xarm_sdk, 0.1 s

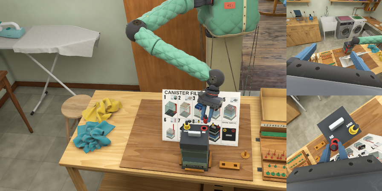R 880 -329 267, 39 -29 -87, -60 -80 0, 24. L 665 132 705, 75 -51 -43, -61 -78 -14, 110. Base. Camera 1973 -525 1394, -76 -6 -64, 3 99 -14
right.set_servo_cartesian([879.6, -329.4, 267.1, -180.0, -29.2, -36.7])
right.set_gripper_position(187)
left.set_servo_cartesian([664.8, 132.4, 705.4, -161.4, -63.3, -55.0])
left.set_gripper_position(850)
base.move(0.0, 0.0, 0.0)

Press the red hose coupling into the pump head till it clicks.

right.set_servo_cartesian([880.0, -330.4, 257.0, -180.1, -29.2, -36.7])
right.set_gripper_position(0)
left.set_servo_cartesian([666.1, 132.9, 704.6, -161.5, -63.2, -54.9])
